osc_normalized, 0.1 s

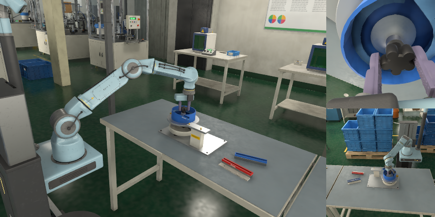R 666 -251 160, -1 0 -100, -81 58 0, 40. Base. Camera -348 -995 661, 68 63 -38, 69 -72 4

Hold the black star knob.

[-0.022, -0.012, 0.000, -0.003, -0.006, -0.340, 0.15, 0.000, 0.000, 0.000]
